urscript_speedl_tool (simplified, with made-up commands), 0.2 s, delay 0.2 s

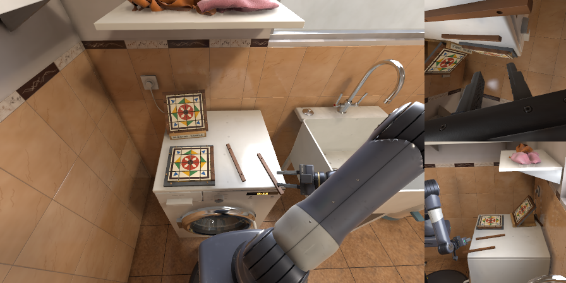R 274 623 354, -87 40 29, -11 42 -90, 36. Base. Camera 712, 0 75 67, 100 0 0

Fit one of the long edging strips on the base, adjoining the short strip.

speedl(in_tool([0.057, 0.088, -0.065, 1.08, -0.18, 0.69]), a=5)
rq_move(172)
set_base([0.000, 0.000, 0.00])
